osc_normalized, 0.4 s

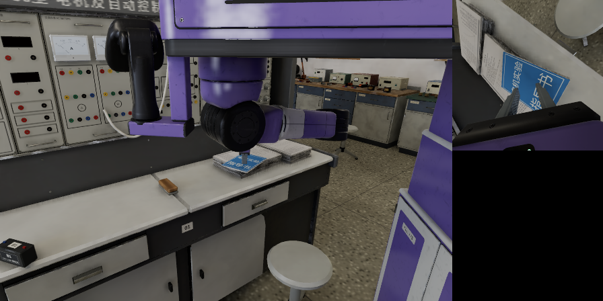R 331 -589 101, 4 -57 -82, -7 82 -57, 42. Camera 222 626 582, 15 -93 -35, -99 -16 0

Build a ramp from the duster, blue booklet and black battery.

[-0.009, 0.268, 0.004, -0.419, -0.041, 0.011, 0.24]
